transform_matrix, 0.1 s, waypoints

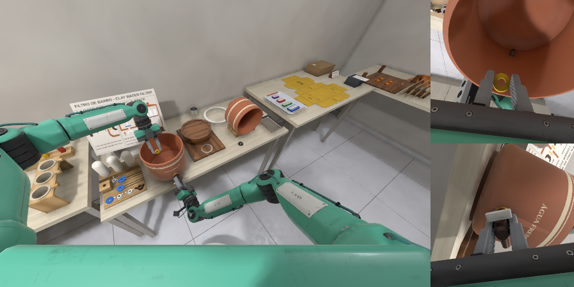R 508 204 54, 82 57 1, -32 45 83, 21. L 593 298 208, -36 -24 -90, 59 -81 -2, 25. Base. Head 0 48. Camera 134 2 767, 67 0 -75, 0 -100 0
right matrix: -0.471 -0.321 0.822 0.508 0.687 0.451 0.570 0.204 -0.553 0.833 0.009 0.054; gripper: 0.021
left matrix: 0.721 0.591 -0.362 0.593 0.541 -0.806 -0.240 0.298 -0.434 -0.023 -0.901 0.208; gripper: 0.025
base: 0.000 0.000 0.000
head: 0.000 0.838

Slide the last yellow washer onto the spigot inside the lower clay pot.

right matrix: -0.479 -0.320 0.818 0.509 0.687 0.444 0.576 0.204 -0.547 0.837 0.007 0.054; gripper: 0.000
left matrix: 0.683 0.578 -0.446 0.601 0.484 -0.816 -0.316 0.269 -0.547 -0.001 -0.837 0.200; gripper: 0.024
head: -0.008 0.837
